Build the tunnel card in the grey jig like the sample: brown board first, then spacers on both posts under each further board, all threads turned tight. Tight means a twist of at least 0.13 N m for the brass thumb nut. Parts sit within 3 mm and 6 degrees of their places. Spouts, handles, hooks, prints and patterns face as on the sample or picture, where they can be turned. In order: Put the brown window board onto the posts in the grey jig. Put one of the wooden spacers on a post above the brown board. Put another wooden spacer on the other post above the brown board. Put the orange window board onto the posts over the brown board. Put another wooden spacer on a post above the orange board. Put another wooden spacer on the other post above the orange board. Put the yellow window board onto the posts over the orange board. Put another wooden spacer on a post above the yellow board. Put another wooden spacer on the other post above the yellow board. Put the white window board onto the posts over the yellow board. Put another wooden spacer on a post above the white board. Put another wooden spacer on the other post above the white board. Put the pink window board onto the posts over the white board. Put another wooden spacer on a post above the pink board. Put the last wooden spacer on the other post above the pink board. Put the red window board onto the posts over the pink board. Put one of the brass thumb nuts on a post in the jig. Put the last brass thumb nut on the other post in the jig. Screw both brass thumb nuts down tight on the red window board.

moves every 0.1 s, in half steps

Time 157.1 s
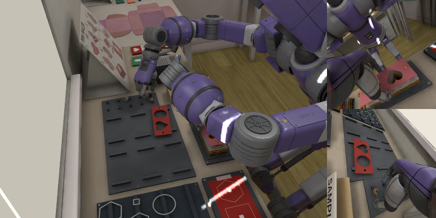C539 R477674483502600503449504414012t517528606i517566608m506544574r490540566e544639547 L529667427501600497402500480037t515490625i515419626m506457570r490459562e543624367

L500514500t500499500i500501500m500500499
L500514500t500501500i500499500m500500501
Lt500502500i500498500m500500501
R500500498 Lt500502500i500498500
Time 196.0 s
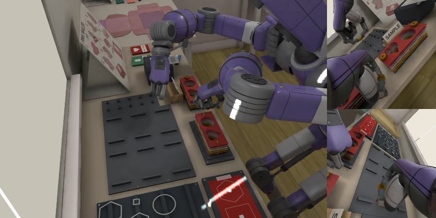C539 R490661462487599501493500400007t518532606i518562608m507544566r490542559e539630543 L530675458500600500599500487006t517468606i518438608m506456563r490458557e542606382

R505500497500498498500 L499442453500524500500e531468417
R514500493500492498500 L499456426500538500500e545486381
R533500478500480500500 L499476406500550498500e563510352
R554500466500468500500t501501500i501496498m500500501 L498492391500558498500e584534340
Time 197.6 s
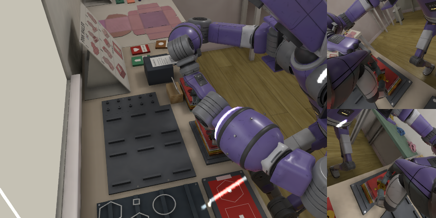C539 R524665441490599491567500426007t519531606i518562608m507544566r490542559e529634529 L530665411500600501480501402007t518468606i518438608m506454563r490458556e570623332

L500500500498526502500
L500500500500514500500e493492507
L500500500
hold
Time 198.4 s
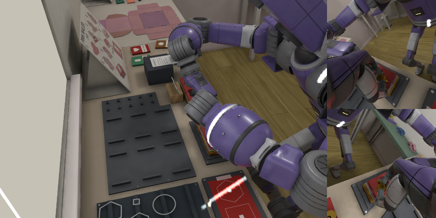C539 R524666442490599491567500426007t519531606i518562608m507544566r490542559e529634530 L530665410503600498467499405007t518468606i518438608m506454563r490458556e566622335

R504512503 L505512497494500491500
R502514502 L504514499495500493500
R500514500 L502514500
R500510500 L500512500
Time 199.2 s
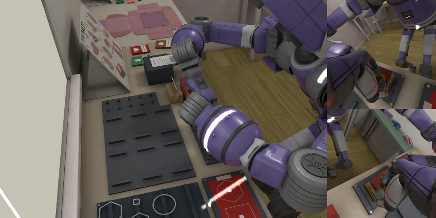C539 R524669442489599493554500416007t518531606i518562608m507544566r490542559e531635533 L531669410506600494452498413007t518468606i518438608m506454563r490458556e562624338

R500500502500564500500 L502502502500572502500e456500546
R500500502500570500500i501496499 L502502502500578500500
R500500502500570502500t500503499i501495499r500500499 L502500502500578500500
R500500502500570502500t500504498i501494498m500500499r500500498 L502500500500580500500e461500553
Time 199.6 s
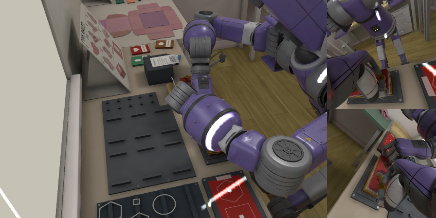C539 R524669443487599499511501401007t518531606i518562608m507544566r490542559e536632539 L531669410503600492415498448007t518468606i518438608m506454563r490458556e553625349

R500500502498572500500m500500498 L502502500498580502500i501507497r500499500e467478552
R500500502498572500500t500505498i501494497m500500497r500501498 L502500500498580502500e475452550
R500500502500566500500i501493497 L502500500500574500500e484436546
R500500502500552500500t500505498m500501499 L500500500500556500500e492442539
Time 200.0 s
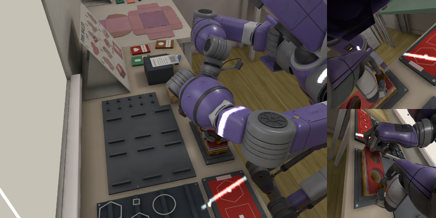C539 R524669443488599506456500410007t518532606i518562608m507544563r490543556e535630538 L532669410497600492401498510007t518468606i518438608m506454563r490457556e547616360

R500500500500534500500r500500499 L500500500500536500500e497462524
R500500500500516500500 L500502500500518500500
Rt500504498i501494497
Rt500502499i501496498
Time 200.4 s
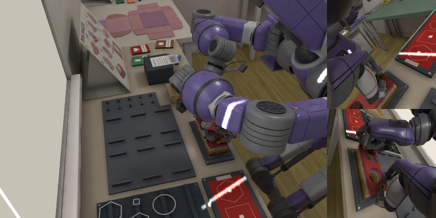C539 R524669443489599507446500416007t518532606i518562608m507545563r490543556e533629535 L532669410496600492402498522007t518468606i518438608m506454563r490457556e547611363

Ri500497498m500499501r500499502
Rt500501499i500498499 Lt500496498i501505497
R498500500500502500500t500501500i500499500m500500501r500501500 L498500500500502500500t500499499i500502499
R498500500500500500500t500499500i500500501m500501499r500501498 L498500500500500500500t500501500i500499500
R500500500500474498500i500501500 L498502500502474500500t500502500i500499500
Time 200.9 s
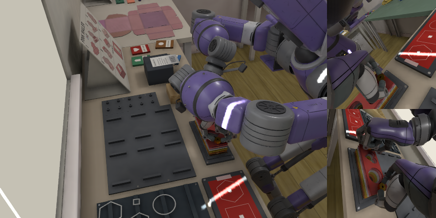C539 R524669443489599507448500414008t518531606i518563609m507545563r490543556e533629535 L532669411497600492402498520008t518469606i518437608m506454563r490457556e547611363

R500502500499444496500t500498500i500502500 L498502500502442500500t500503500i500498500e517502469
R500504500499422496500t500497499i500502499 L498500500502422498500t500503500i500498500
R500502500499410496500t500497500i500502500 L498500500502410498500i500497500e534500446
R498500498499406496500i500502500 L496500497504406501500m500501502r500501502
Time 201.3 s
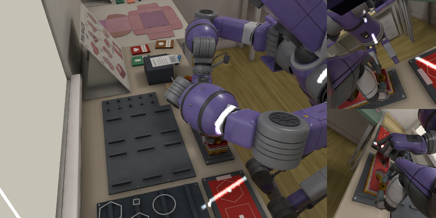C539 R524669443490599500505501400013t518528606i518565608m507546563r490543555e536631540 L531670410501600493408498460013t518472606i518434608m506455563r490457556e551612354

R498500498499400496500m500500501r500500501 L496498497504402501500m500501505r500501505e553498429
R500500498501396494500m500499505r500499505 L498500498506398501500t499500500m500500506r500501505
R503500496503390495500m500500506r500499506 L498500498506392501500m500500506r500501505e576488426
R503500496503386495500m500500506r500499505 L499500496504388503500m500500505r500501505e584494427
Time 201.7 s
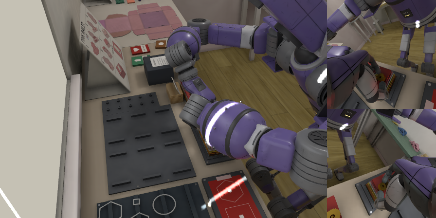C539 R524669442497600495576499435014t518527606i518567608m507545568r490542560e529635529 L531670410504600498466499406013t517472606i518433608m506455570r490458562e565611339

R502500498505384497500m500499505r500499505 L501498496503386505500m500501505r500502504
R502500498504392499500m500499504r500499504e461496400 L501500496503394505500
R504500499506408499500m500499503r500499503e473484415 L502498498504410503500
R502500500506422501500r500499502e481464431 L504498501502424502500r500500501e543468488
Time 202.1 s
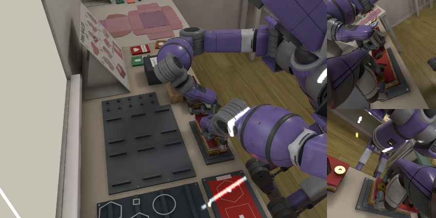C539 R525669442502600497600498505013t518527606i518567608m507544573r490541565e520635508 L531669410501600501539501408012t517472606i518433608m506456574r490460566e581606329

R500500500506430501500m500500501e489446445 L504500501500432502500e526488491
R500500500506430501500e492438447 L502500498500430502500e515508489
R502500500504430503500t500501500i500498499e498438451 L500500498500430502500t500499500i500501500e500522492
R502500500502450502500t499505500i500494499e501452467 L498498500502450502500t500495500i500505500e493520496
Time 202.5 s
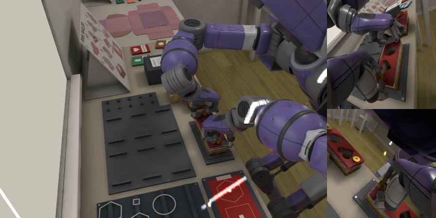C539 R526669442502600500585498553012t518528606i518565608m507544574r490540566e519622497 L532670409499600501578501438011t517472606i518434608m506456574r490460566e584607327

R500500502502478500500i500495500e503470484 L498498502502476502500e495516497
R500500502500514500500t500504500i501495500e505476505 L500500502500512502500i500505500e500530492
R498500500500548500500t500499500i500499500 L498502500498546500500t500502500i500501500e502540488
R498500500500570500500t501503498i501496497m500500499r500500498 L498502500500568500500t501498498i501504497m500500499r500500499
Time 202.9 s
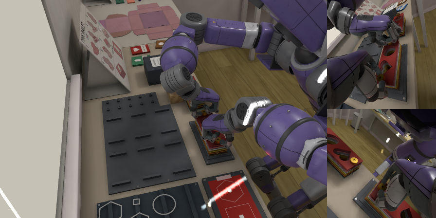C539 R526669442502600501593498537008t517530607i518562608m507544574r490540566e519617498 L531669409499600501567501425008t517470606i518437608m506456574r490460566e584613326

R498500500500578500500t501507496i501492495m500500497r500500497 L498500502500578500500t501494496i502508495m500500497r500500497e489546494
R498500500500582500500t502509496i502491495r500500497 L498500502500582500500t501490496i502510495e468564506
R498500500500592500500t502510496i502489496m500500497r500500497 L500502502500594500500m500500497r500500497e454562515
R498500502500608502500m500500497r500500497 L500500502500608500500t500490496i502511496m500500497r500500497
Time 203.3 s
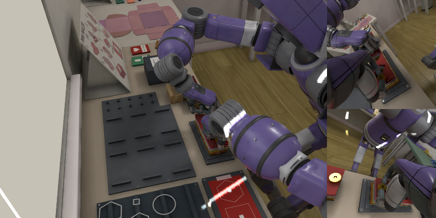C539 R525669442501600500596499471006t518531606i518561608m507544570r490540562e522617511 L531669410500600502507502400006t518468606i518438607m506456570r490460563e578624327

R497500504498616500500m500500497r500500497 L502500502500618500500m500500497
R497502504498616500500m500500497r500501497e549492600 L502502502500618500500i502511495m500500497r500500497e415516564
R497502504500614500500 L502502500500614500500m500500497
R499502504500608500500i502489494m500500497r500501497e555472572 L502502500500608502500m500500497r500499497e430492571
